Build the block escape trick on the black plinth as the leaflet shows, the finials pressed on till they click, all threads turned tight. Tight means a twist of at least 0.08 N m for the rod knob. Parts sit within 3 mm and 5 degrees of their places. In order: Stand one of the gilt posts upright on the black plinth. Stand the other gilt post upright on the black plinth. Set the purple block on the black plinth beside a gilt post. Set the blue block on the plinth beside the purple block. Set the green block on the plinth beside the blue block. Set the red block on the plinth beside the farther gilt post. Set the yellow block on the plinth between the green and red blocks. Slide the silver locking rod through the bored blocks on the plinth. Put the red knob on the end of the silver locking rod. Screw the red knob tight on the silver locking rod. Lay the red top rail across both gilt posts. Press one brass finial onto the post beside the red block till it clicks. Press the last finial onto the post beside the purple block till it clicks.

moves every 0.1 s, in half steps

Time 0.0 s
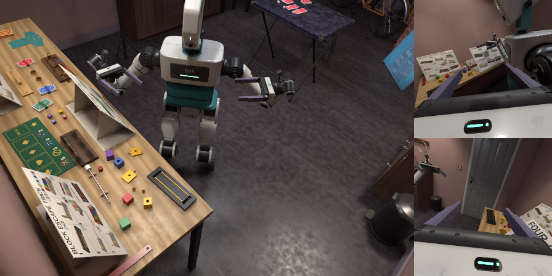C550 R434730515576507435436487424128e395792590 L562729526401507492492502600128e622785574

hold
R500496500 L500496500
R500484500e500484500 L500484500e500484500
R500468500e502468500 L500468500e498468502
R500456500e500456500 L500456500e500456500
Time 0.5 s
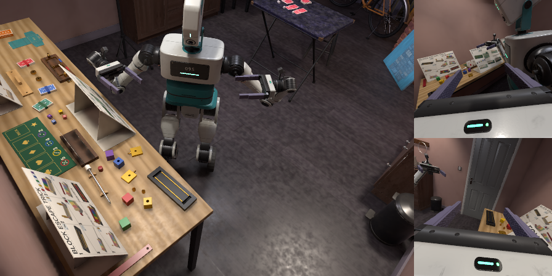C550 R434725515576507435436487424128e394789590 L562724526401507492492502600128e623782574

R500448500e492450498 L500448500e504452496
R500450500e492452498 L500450500e504452496
R500458500e500460500 L500458500e500458500
R500460500e502460500 L500460500e500460500
R500460500e502460500 L500460500e500460500
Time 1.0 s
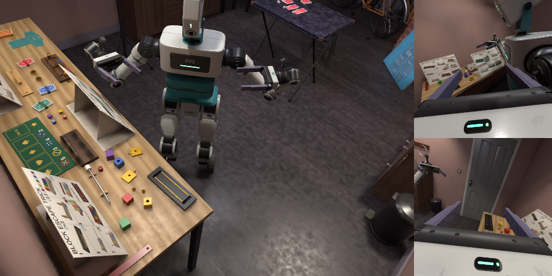C550 R434712515576507435436487424128e393776589 L562711526401507492492502600128e623769573

R500458500e500460500 L500458500e500458500
R500460500e500460500 L500460500e500460500
R500468500e506466502 L500468500e496466504
R500482500e512478504 L500482500e492476506
hold
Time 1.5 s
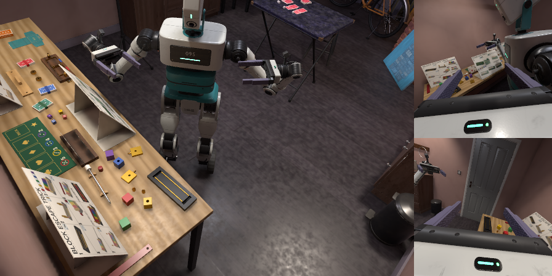C550 R434704515576507435436487424128e395766590 L562703526401507492493502600128e623759574

hold
hold
hold
hold
B503500497
B511500487
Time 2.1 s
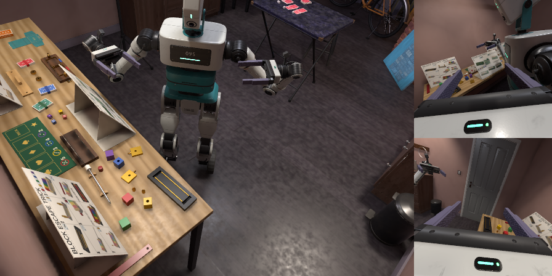C550 R434704515575507435436487425128e395766590 L562703525401507493493502600128e622759573

B522499473
R498502496 B533499460
L496500496 B543498449
B551497440
R498500498 B556497433
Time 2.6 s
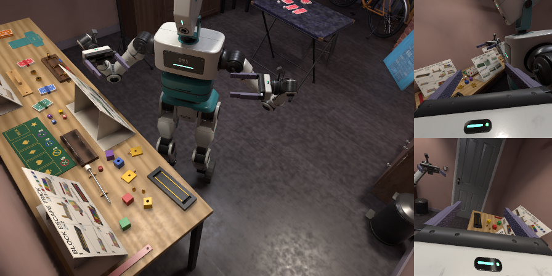C550 R418704509564507423424487436128e392766589 L546703498401507509509502600128e614759535

B559497429
R500500502 B560496428
B559496430
L498500500 B555496434
B549497441
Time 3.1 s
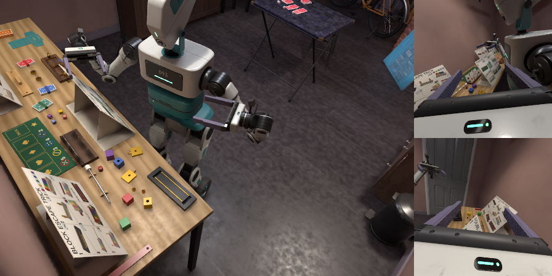C550 R390704503541507409410487459128e387766588 L511703458407507536536501593128e586759477

B541498450
B531499462
R502498500 B520499475
B508500488
R502498500 L504498504 B495500489
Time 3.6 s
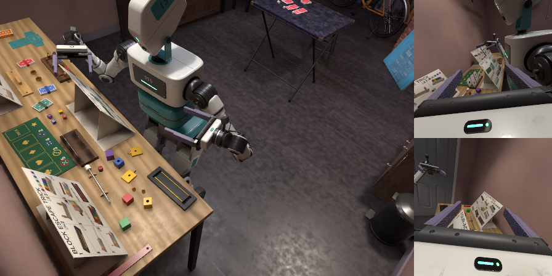C550 R377704504529507404405487471128e385766589 L491703444412507547548501588128e568759452

B479500476
R502498506 B466501460
B460502451
B463502453
B474501466
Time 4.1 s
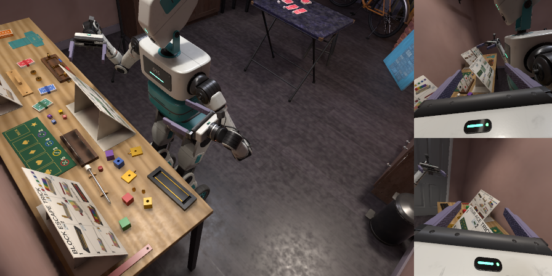C550 R386703532515507401402487484128e405766614 L490703457420507559559502580128e567759454

R498502496 B489501485
R496502494
hold
L500500498
hold
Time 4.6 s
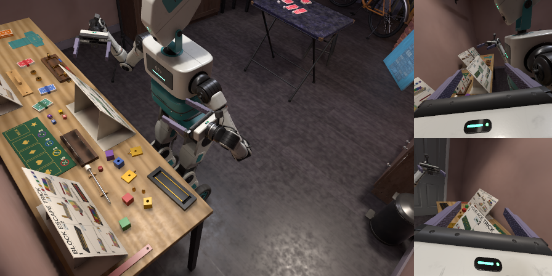C550 R388704536512507401402487487128e409766618 L490703458421507561561502579128e567759453

hold
hold
L489524478480496501460
L476548455460492505460
L466562443446490504460
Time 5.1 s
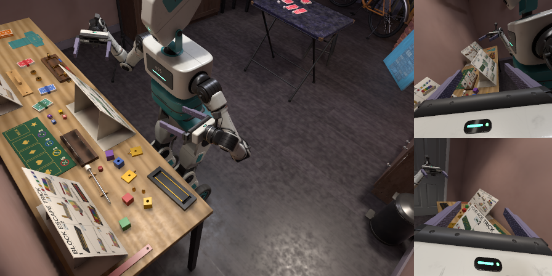C550 R388704536512507401402487487128e409766618 L486710452419517556558519579128e566759452

L462572437438490504500
L460574441434490502460
L460574446432492500469e492500494
L458576452432496496500
L457574458434500492500
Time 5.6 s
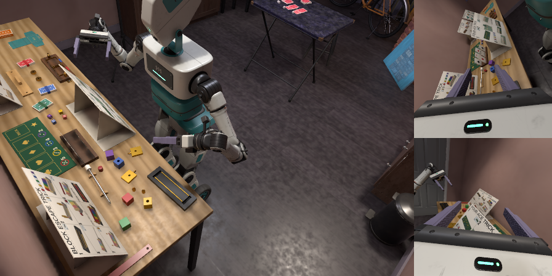C550 R388704536512507401402487487128e409766618 L475731437417546531555563555070e562760449

L457572464434502490500
L457572468434504488500
L455574474435508484500
L455572480435510482500
L454566486437512478500
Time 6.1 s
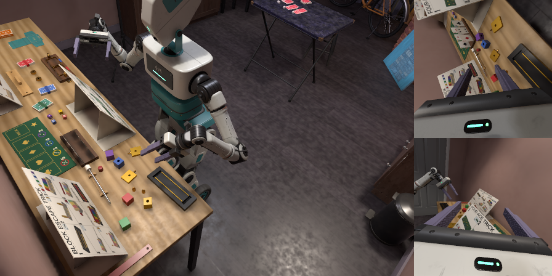C550 R388704536512507401402487487128e409766618 L463751429427568502568573505070e562758448

L454560492441514476500
L454548496445514474500e472466451
L456538502449516472500e444474444
L458538508453516470500e424484449
L460544513455516468500e409498463
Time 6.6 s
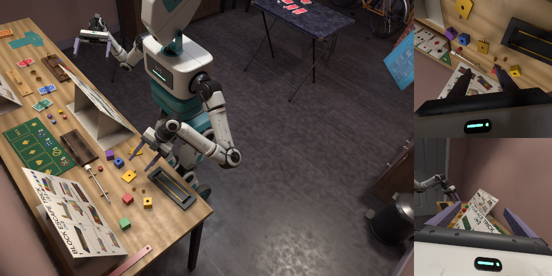C550 R388703536512507401402487487128e409766618 L451764429446580474582544463070e551751434

L457552516457518466500e399514478
L455570522461518465500e398526496
L459576527465516467500e410520503
L467566525471514473500e428500495
L477546515481510481500e452490490
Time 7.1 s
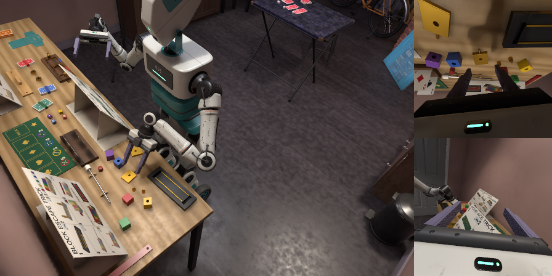C550 R388704536512507401402487487128e409766618 L440781435465581453582503443070e526754432

L490522506492504492500e478492495
hold
hold
hold
hold
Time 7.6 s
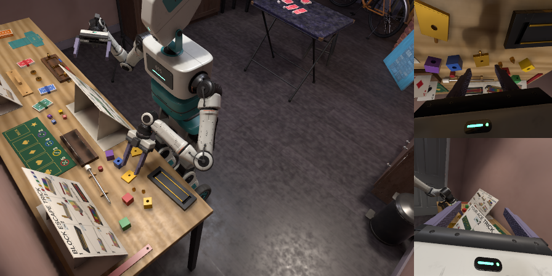C550 R388704536512507401402487487128e409766618 L439783435466581452581500442070e523753431

L498516500e506492494
L496532498e508486488
L496536494e509484486
L496534494e506482488
L496530494e504480488
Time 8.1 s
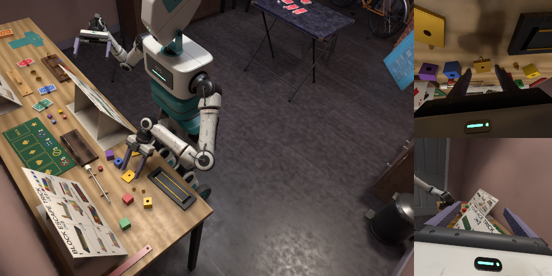C550 R388703536512507401402487487128e409766618 L438791435466581452581500442070e524750429

L496526494e502482488
L498516496e500490494
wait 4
L500500500500500500460
L500500500500500500460
L500500500500500500460
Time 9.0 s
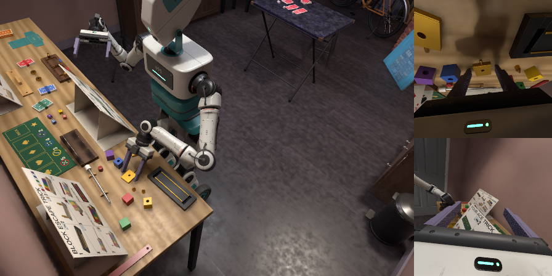C550 R388704536512507401402487487128e409766618 L438794434466581452581500442070e524747427

hold
hold
L500500500500500500460
L500500500500500500490
L500500500500500500490
L500484500500500500490
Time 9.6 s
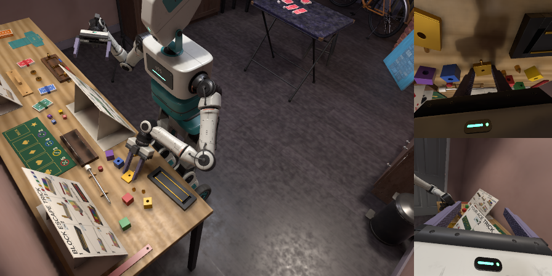C550 R388704536512507401402487487128e409766618 L438793434466581453581500442050e524747427

L500454500e489470484
L508436500512494506500e507454474
L520438501529484519500
L530452501543476528500
L534470501551472528500
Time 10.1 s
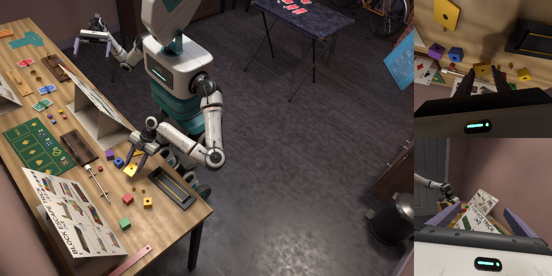C550 R388704536512507401402487487128e409766618 L443779434458585468586526457050e533738423

L534482503553470526500e608472508
L534490503555468524500e607466516
L534496503557470520500
L536498503557470516500
L536498501560470512500
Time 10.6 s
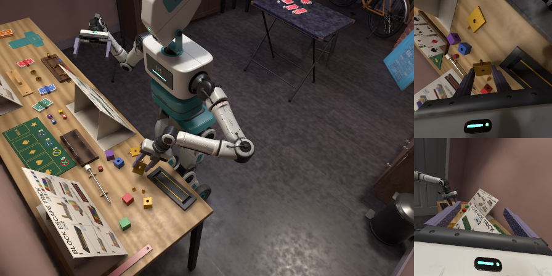C550 R388703536512507401402487487128e409766618 L453777435447585500584553506050e561726427

L536496503560472510500
L536496503560472506500
L538496503562472502500
L538494503564474498500
L538494503564478494500
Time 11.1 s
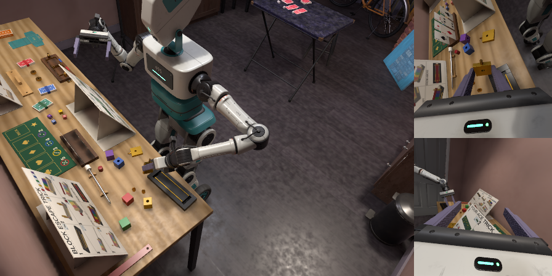C550 R388703536512507401402487487128e409766618 L463776435440573532575536555050e574710432

L536494503562480490500
L536494503562480488500
L530508503552484490500
L518532503532492493500
L508536504514496497500
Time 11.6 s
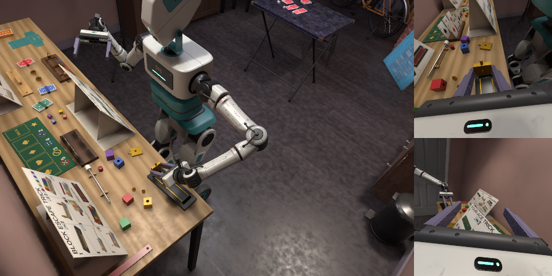C550 R388704536512507401402487487128e409766618 L471780436440559554567501574050e573712432

L502518502504498498500
hold
hold
L500500500
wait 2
L500504502502502500500
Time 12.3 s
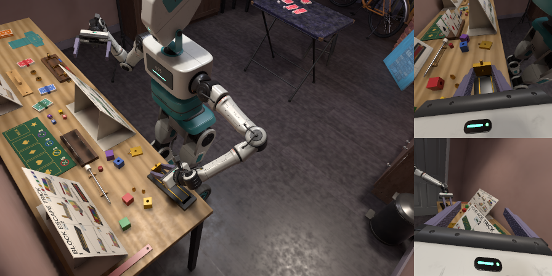C550 R388704536512507401402487487128e409766618 L471781436440559554567500574050e573713432

L500510502502502502500
L500514502
L502516500
L500518500
L500518500
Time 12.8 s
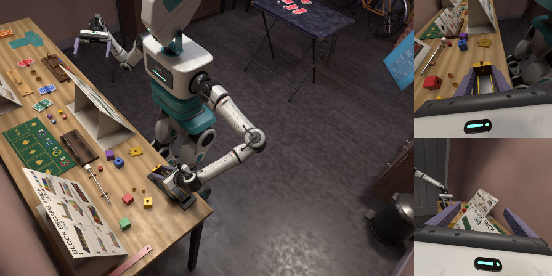C550 R388703536512507401402487487128e409766618 L471784436440558555568500574050e572716432

L500520500
L498524500
L498508500
hold
hold
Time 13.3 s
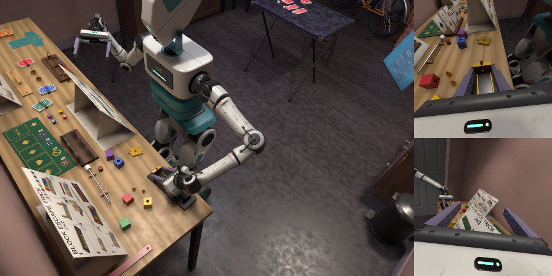C550 R388704536512507401402487487128e409766618 L471787436440558555567500574050e572718432

hold
L498500500500500500512
hold
hold
hold
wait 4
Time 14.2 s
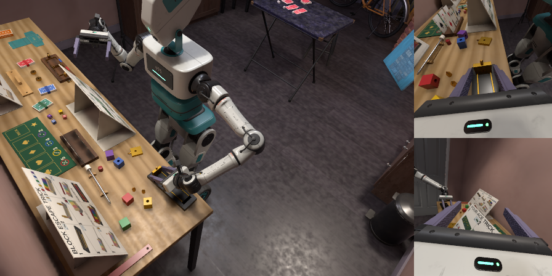C550 R388704536512507401402487487128e409766618 L471787436440558555567500574062e572718432

L510472492500500500511
L514446489502498496500
L502438502509496478500
L483444519513492460500
L469458533514486446500
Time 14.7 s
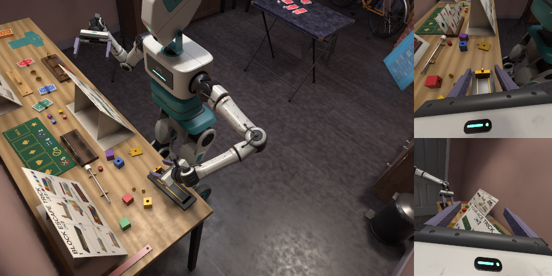C550 R388703536512507401402487487128e409766618 L471775437447564556564485576073e572715431

L463472539514484440500
L461484539512480438500
L461492539508478438500
L460498541504478440500
L461500539502476440500
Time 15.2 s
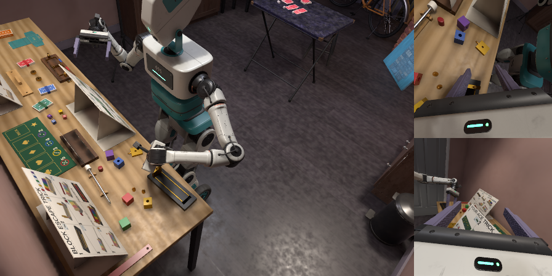C550 R388704536512507401402487487128e409766618 L460771447479580556529450582073e547730422

L461502539498474440500
L463502539494474442500
L463502539490474444500e384482494
L461504539486472443500e386456496
L461510537482472443500e386442504
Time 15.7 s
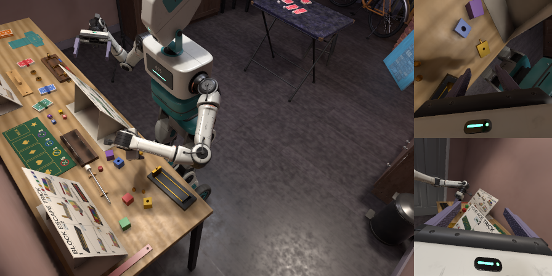C550 R388704536512507401402487487128e409766618 L449771458513586550479453586073e514728420

L461518537478474445500e387438516
L461530537476474449500e383446532
L463542535474474451500e386470548
L469544529475478459500e404486553
L475536521479484471500e426490547
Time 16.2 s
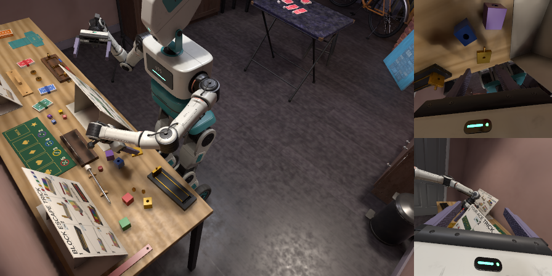C550 R388704536512507401402487487128e409766618 L439780468545581538444492583073e483716430

L486520511489492486500e459490529
Le490496508
hold
hold
hold
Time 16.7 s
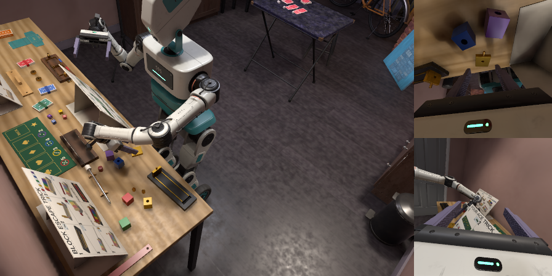C550 R388703536512507401402487487128e409766618 L437783469549580536441500581073e477715433

L504516504
L508532508500498502500
L508538508
L508534506
L508532506
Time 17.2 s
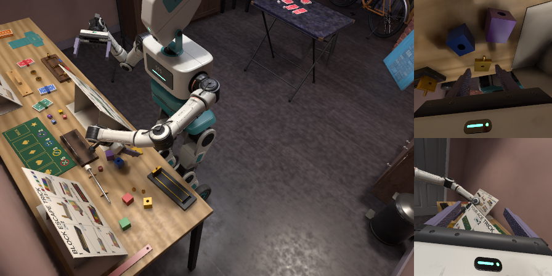C550 R388704536512507401402487487128e409766618 L439790471548580536440499580073e479719433

L508528504
L504516502
hold
hold
L500500500
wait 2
L500500500500500500460
L500500500500500500460
L500500500500500500460
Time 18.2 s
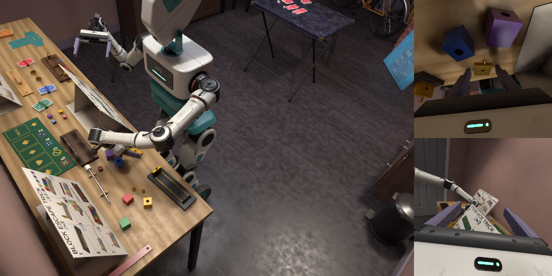C550 R388704536512507401402487487128e409766618 L440794472547580536440499580073e479721433

hold
L500500500500500500460
L500500500500500500490
L500486492500500500490
L499460480500500500490
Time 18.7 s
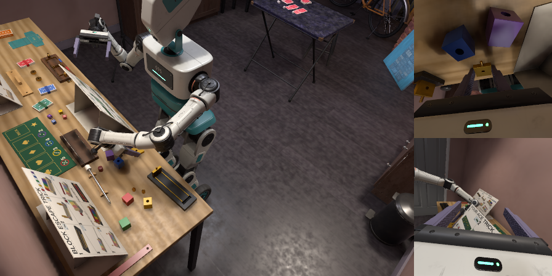C550 R388704536512507401402487487128e409766618 L440793471548580536440499580049e479720433

L503438470504502506500
L515426463508508512500
L532422457513512520500
L544424458517514527500
L552430454519516533500
